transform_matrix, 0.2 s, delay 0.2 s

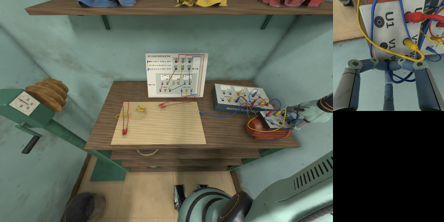R 324 -397 1064, 17 -14 -98, 77 -60 21, 7, tips 0 -12 131, 9 6 131, -10 7 131. Base. Camera 45 211 1521, 60 -1 -80, -1 -100 0
matrix: 0.614 0.772 0.166 0.324 0.789 -0.599 -0.136 -0.397 -0.006 0.215 -0.977 1.064; gripper: 0.007; thumb: 0.000 -0.012 0.131; index: 0.009 0.006 0.131; middle: -0.010 0.007 0.131
base: 0.000 0.000 0.000

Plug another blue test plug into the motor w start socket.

matrix: 0.614 0.772 0.166 0.326 0.789 -0.599 -0.135 -0.399 -0.005 0.214 -0.977 1.062; gripper: 0.000; thumb: 0.000 0.003 0.122; index: -0.009 -0.005 0.116; middle: 0.008 -0.005 0.116
